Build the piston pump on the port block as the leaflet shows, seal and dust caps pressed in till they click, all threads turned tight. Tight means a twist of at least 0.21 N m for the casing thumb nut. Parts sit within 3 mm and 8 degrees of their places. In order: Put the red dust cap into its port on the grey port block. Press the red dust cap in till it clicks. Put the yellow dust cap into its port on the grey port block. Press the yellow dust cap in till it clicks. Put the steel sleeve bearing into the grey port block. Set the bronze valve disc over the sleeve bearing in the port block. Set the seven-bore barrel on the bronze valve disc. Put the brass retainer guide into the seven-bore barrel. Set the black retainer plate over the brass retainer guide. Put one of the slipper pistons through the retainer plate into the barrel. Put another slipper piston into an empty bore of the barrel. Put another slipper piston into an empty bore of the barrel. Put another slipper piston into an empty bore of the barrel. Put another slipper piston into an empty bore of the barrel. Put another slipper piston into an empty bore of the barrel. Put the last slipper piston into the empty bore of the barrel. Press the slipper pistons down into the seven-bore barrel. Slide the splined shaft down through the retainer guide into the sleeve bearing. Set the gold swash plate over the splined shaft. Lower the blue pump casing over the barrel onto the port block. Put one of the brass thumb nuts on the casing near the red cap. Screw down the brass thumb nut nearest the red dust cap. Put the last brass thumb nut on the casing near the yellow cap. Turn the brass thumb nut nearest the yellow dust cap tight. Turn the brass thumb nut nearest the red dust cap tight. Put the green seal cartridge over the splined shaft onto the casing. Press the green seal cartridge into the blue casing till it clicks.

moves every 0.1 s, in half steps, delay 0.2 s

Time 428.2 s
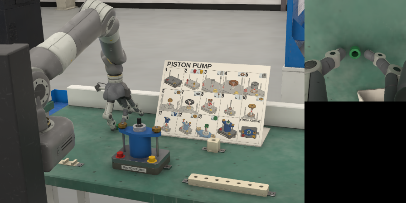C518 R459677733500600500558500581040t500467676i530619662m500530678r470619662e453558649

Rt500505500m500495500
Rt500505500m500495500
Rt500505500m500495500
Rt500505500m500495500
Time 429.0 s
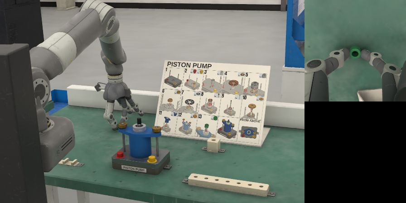C518 R459677733500600500558500581023t500476676i530619662m500522678r470619662e453558649

R501474497t500514495i500494504m500479492r500494504
R503446490t500513496i500494504r500494504
R508424471i500492505r500492505
R513414452500498500500i500492505r500492505
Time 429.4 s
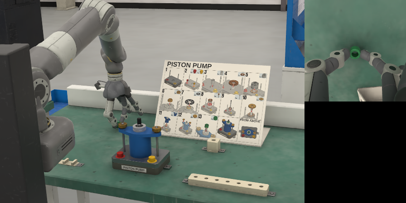C518 R459674733500600500558500581020t500477675i530613667m500520678r470613667e453556648

R518418432500496500500i500492505r500492505e519416436
R520428421498496501500i500493504r500493504
R523440413498494501500
R524446410498492501500
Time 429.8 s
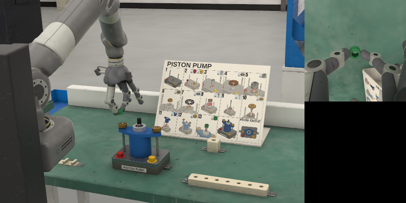C518 R463656721501600501557499582020t500477676i530604672m500520678r470604672e456540637

R524452406498492501500i500497501r500497501
R526456403498492501500
R527460403498492501500i500497501r500497501
R525464401496490502500i500496502r500496502e498452421
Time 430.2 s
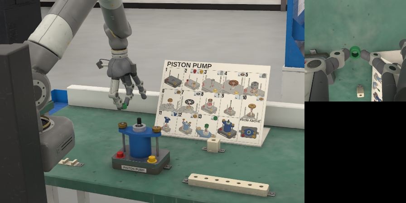C518 R468645701501600501552499586020t500477676i530599675m500520678r470599675e457523621

R527468401496490502500
R528470398498492501500
R528474398498492501500
R526478399498492501500
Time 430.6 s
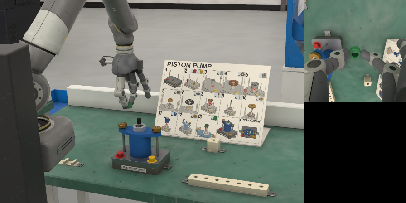C518 R474637680501600501546499589020t500477676i530595676m500520678r470595676e456512603

R528482398498494501500
R527486401498496501500
R521494418
R515504442
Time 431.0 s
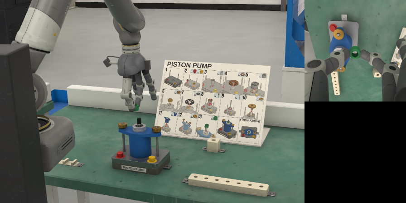C518 R480632657501600501541499591020t500477676i530595677m500520678r470595677e449503588

R510506470
R504502490498500501500
hold
hold
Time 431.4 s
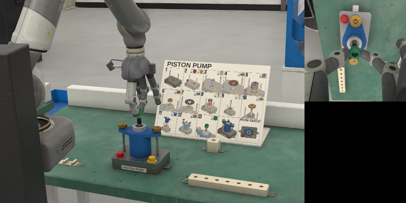C518 R483633647501600500540499591020t500477676i530594677m500520678r470595677e444500581

R498512501
R498526501
R498532501e528512506
R500532500e528512504
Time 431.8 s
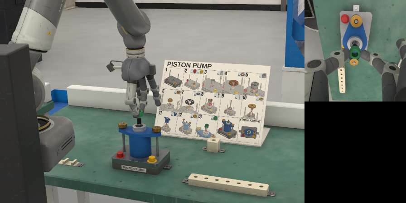C518 R483634646500600500540500592020t500477676i530594677m500520678r470595677e445500582

R502530499
R500528500
R500516500
hold
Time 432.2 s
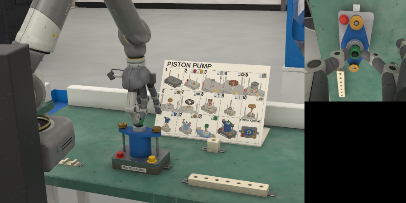C518 R483641647500600500540500592020t500477676i530594677m500520678r470595677e451503583

hold
Rt500510497m500485495
Rt500503499m500495499
Rt500499500m500501500
Rt500498500m500502500
Rt500497500m500503500
Rm500502500
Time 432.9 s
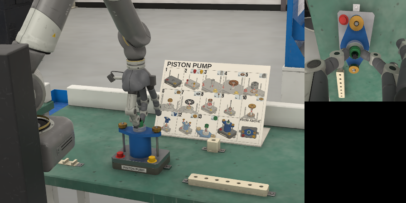C518 R483642647501600500540500592022t500476676i530594677m500521678r470595677e452503584

hold
Ri500510495m500501500r500510495
Ri500517491m500501500r500517491
Ri500521487m500501500r500521487
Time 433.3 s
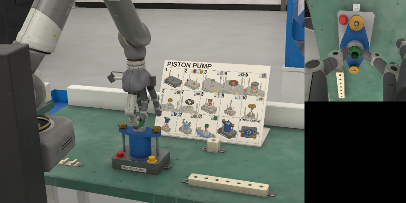C518 R483643647500600500540500592027t500473676i530594677m500523678r470595677e452503584

R500496500i500519487m500501500r500519487
R500484500
R500474500i500508493r500508493
R500482500
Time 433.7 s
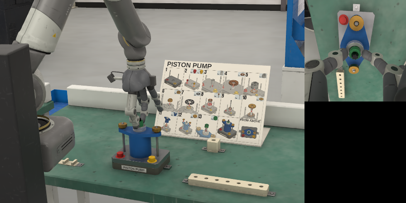C518 R483642647500600500540500592028t500473676i530616664m500524678r470616664e452503584

R502494499i500503497r500503497
Ri500503497r500503497
Ri500503497r500503497
Rt500504500i500504496m500496500r500504496
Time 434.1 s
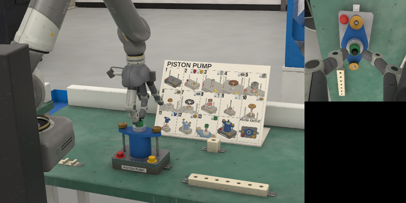C518 R483639647501600500540500592029t500473676i530620661m500525678r470620661e449502583

Rt500505500i500505495
Rt500505500m500495500
Rt500501500m500499500
Rt500504499i500504496m500494498r500504496
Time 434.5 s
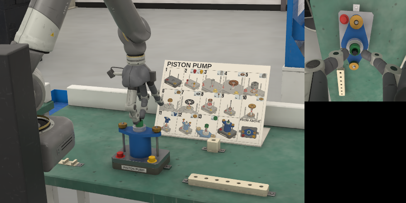C518 R483639647500600500540500592024t500475676i530619662m500522678r470619662e449502583

Rt500502500i500505495m500498500r500505495
Rt500505498i500504496m500494498r500504496
Rt500509497i500501499m500488496r500501499
Rt500502500i500506495m500498500r500506495
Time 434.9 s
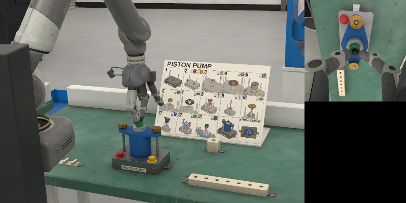C518 R483639646500600500540500592016t500479675i530619662m500517677r470619662e449502583

R500508500t500502500i500503497m500497500r500503497
R500516500i500501499m500498500r500501499
R500520500t500503499i500495504m500496499r500495504
R500522500t500502500i500492506m500497500r500492506
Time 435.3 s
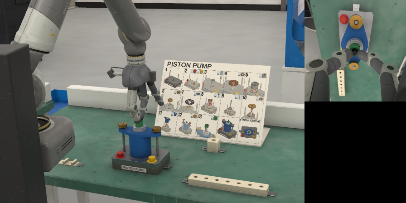C518 R483639647501600500540500592010t500482675i530621661m500514677r470621661e450502583

R499526498t500502500m500499500
R497530499
R497530499i500497502m500499501r500497502
Rt500504499i500496502m500496500r500496502
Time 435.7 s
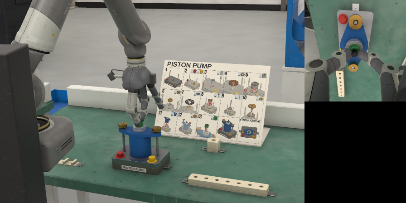C518 R483641647501600500540499592011t500481675i530613666m500515676r470613666e451503584

hold
Ri500499501r500499501
Rt500504499i500501500r500501500
R499516498t500501500m500499501
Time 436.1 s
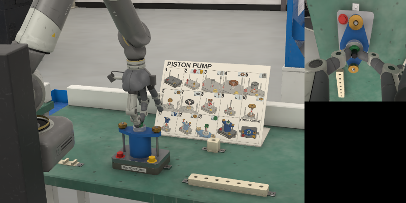C518 R483642647501600500540499592011t500480675i530609669m500514675r470609669e452503584

R499512498t500499500i500499500m500501500r500499500
R499506498t500498500m500502500
R499500498t500497500m500504501
R498484501t500495500m500505501
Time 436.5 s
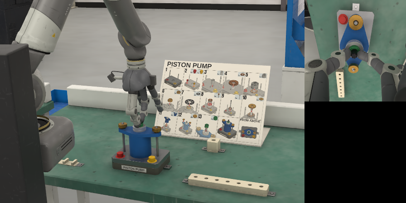C518 R483642647501600500540500592013t500479675i530609669m500515674r470609669e452503584

R499464503t500485500i500508495m500516502r500508495
R503450507t500480500i500511493m500522502r500511493
R506442515t500484500i500512492m500518502r500512491
R511430521i500508494m500511501r500508494
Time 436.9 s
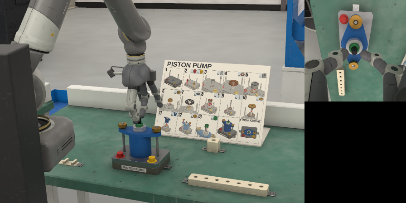C518 R483637647501600500540500592032t500470675i530613666m500525676r470613666e449502583

R510422524t500496500i500504496r500504496
R509432522i500503497r500505496
R507452517
R504476509
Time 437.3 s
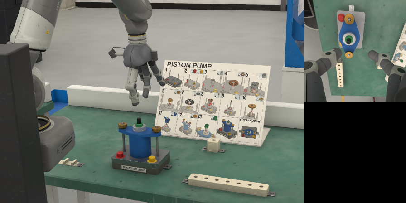C518 R485621651501600500540499592058t500458676i530623659m500539678r470622659e442499581

hold
R500500500
hold
hold
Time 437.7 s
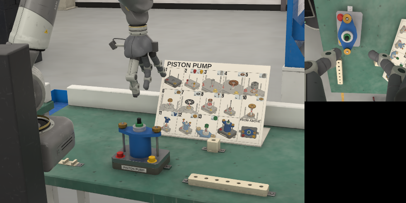C518 R486617653500600500540500592059t500458676i530624657m500540678r470625657e440498581

hold
hold
hold
hold
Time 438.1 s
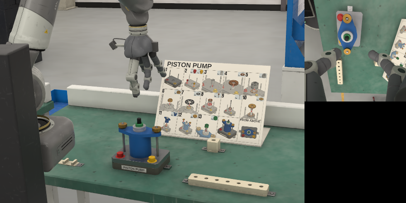C518 R486617653500600500540500592059t500458676i530624657m500540678r470625657e440498581

hold
hold
hold
hold
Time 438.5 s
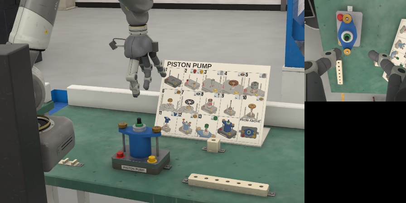C518 R486617653500600500540500592059t500458676i530624657m500540678r470625657e440498581

done
